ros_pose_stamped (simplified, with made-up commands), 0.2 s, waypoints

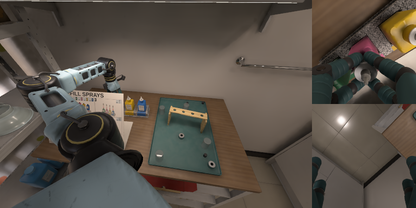R 536 -188 354, 0 0 -100, 0 100 0, 112, tips 19 -66 131, 19 66 131, -19 66 131, -19 -66 131. L 225 685 119, 0 0 -100, 19 -98 0, 0, tips 21 7 129, 19 -9 131, -19 -4 129, -19 10 131. Base. Head 55 43. Camera 100 70 607, 42 60 -68, 82 -58 0
right_pose: {position: {x: 0.5362, y: -0.1884, z: 0.3542}, orientation: {x: 0.000, y: -1.000, z: 0.001, w: 0.001}}
right_gripper: {position: 0.1117}
right_thumb: {thumb_x: 0.0186, thumb_y: -0.0659, thumb_z: 0.1311}
right_index: {index_x: 0.0186, index_y: 0.0657, index_z: 0.1312}
right_middle: {middle_x: -0.0186, middle_y: 0.0657, middle_z: 0.1312}
right_ring: {ring_x: -0.0186, ring_y: -0.0657, ring_z: 0.1312}
left_pose: {position: {x: 0.2254, y: 0.6851, z: 0.1191}, orientation: {x: 0.995, y: 0.096, z: -0.002, w: 0.001}}
left_gripper: {position: 0.0001}
left_thumb: {thumb_x: 0.0209, thumb_y: 0.0069, thumb_z: 0.1294}
left_index: {index_x: 0.0186, index_y: -0.0094, index_z: 0.1313}
left_middle: {middle_x: -0.0186, middle_y: -0.0041, middle_z: 0.1291}
left_ring: {ring_x: -0.0186, ring_y: 0.0100, ring_z: 0.1309}
base: {forward: 0.0000, left: 0.0000, turn_left: 0.000}
head: {pan: 0.957, tilt: 0.751}

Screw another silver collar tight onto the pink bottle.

right_pose: {position: {x: 0.5363, y: -0.1883, z: 0.3542}, orientation: {x: 0.000, y: -1.000, z: 0.001, w: 0.001}}
left_pose: {position: {x: 0.2260, y: 0.6851, z: 0.1190}, orientation: {x: 0.996, y: 0.093, z: -0.002, w: 0.001}}
left_gripper: {position: 0.0000}
left_thumb: {thumb_x: 0.0181, thumb_y: 0.0008, thumb_z: 0.1266}
left_index: {index_x: 0.0186, index_y: 0.0072, index_z: 0.1232}
left_middle: {middle_x: -0.0186, middle_y: 0.0068, middle_z: 0.1230}
left_ring: {ring_x: -0.0186, ring_y: -0.0060, ring_z: 0.1236}
